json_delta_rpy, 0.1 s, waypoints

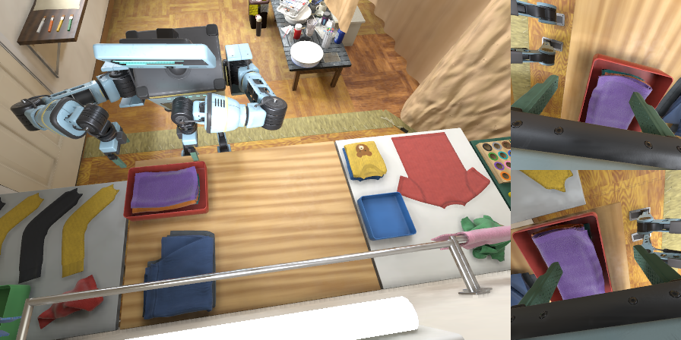R 389 -257 998, 1 1 -100, -100 3 -1, 106. L 398 19 996, 1 -1 -100, 100 -2 1, 105. Base. Camera 939 158 1835, -43 9 -90, 16 99 2

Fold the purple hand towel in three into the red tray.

{"right": {"position": {"x": -10.7, "y": -2.3, "z": 12.1}, "rotation": {"roll": -0.1, "pitch": -0.4, "yaw": 0.3}, "grip": 1.00}, "left": {"position": {"x": -10.5, "y": 16.0, "z": 13.3}, "rotation": {"roll": 0.5, "pitch": -0.6, "yaw": 0.0}, "grip": 1.00}, "base": {"forward": 0.0, "left": -0.1, "turn_left": 0.0}}
